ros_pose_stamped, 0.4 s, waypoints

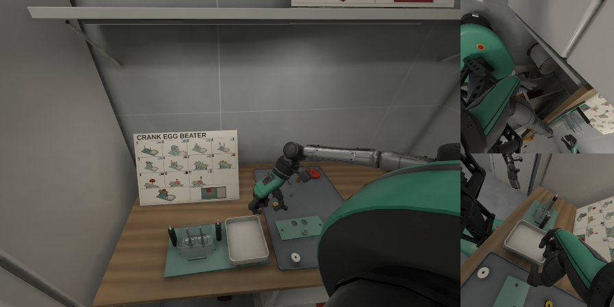R 317 -363 983, -28 0 -96, 44 89 -12, 25, tips 16 19 107, 16 75 107, 6 44 74, -10 40 66, -22 39 59. L 275 231 834, 37 -91 18, -12 15 98, 96, tips 15 12 123, 21 -106 124, 4 -106 125, -13 -107 122, -28 -104 102. Base. Head -34 36. Camera 75 -49 1502, 67 -45 -59, -56 -83 0
right_pose: {position: {x: 0.3169, y: -0.3634, z: 0.9829}, orientation: {x: -0.230, y: -0.963, z: 0.031, w: 0.138}}
right_gripper: {position: 0.0247}
right_thumb: {thumb_x: 0.0164, thumb_y: 0.0194, thumb_z: 0.1066}
right_index: {index_x: 0.0164, index_y: 0.0747, index_z: 0.1075}
right_middle: {middle_x: 0.0061, middle_y: 0.0436, middle_z: 0.0745}
right_ring: {ring_x: -0.0098, ring_y: 0.0404, ring_z: 0.0659}
right_little: {little_x: -0.0216, little_y: 0.0385, little_z: 0.0592}
left_pose: {position: {x: 0.2753, y: 0.2308, z: 0.8344}, orientation: {x: 0.630, y: 0.106, z: 0.167, w: 0.751}}
left_gripper: {position: 0.0960}
left_thumb: {thumb_x: 0.0151, thumb_y: 0.0120, thumb_z: 0.1231}
left_index: {index_x: 0.0211, index_y: -0.1057, index_z: 0.1242}
left_middle: {middle_x: 0.0040, middle_y: -0.1062, middle_z: 0.1253}
left_ring: {ring_x: -0.0125, ring_y: -0.1069, ring_z: 0.1215}
left_little: {little_x: -0.0281, little_y: -0.1044, little_z: 0.1022}
base: {forward: 0.0000, left: 0.0000, turn_left: 0.000}
head: {pan: -0.592, tilt: 0.630}

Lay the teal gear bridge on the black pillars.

right_pose: {position: {x: 0.2655, y: -0.4185, z: 0.9599}, orientation: {x: -0.011, y: -0.994, z: 0.067, w: 0.081}}
right_gripper: {position: 0.0246}
right_thumb: {thumb_x: 0.0166, thumb_y: 0.0187, thumb_z: 0.1065}
right_index: {index_x: 0.0164, index_y: 0.0749, index_z: 0.1075}
right_middle: {middle_x: 0.0061, middle_y: 0.0436, middle_z: 0.0748}
right_ring: {ring_x: -0.0099, ring_y: 0.0407, ring_z: 0.0651}
right_little: {little_x: -0.0214, little_y: 0.0386, little_z: 0.0589}
left_pose: {position: {x: 0.2752, y: 0.2308, z: 0.8344}, orientation: {x: 0.630, y: 0.106, z: 0.167, w: 0.751}}
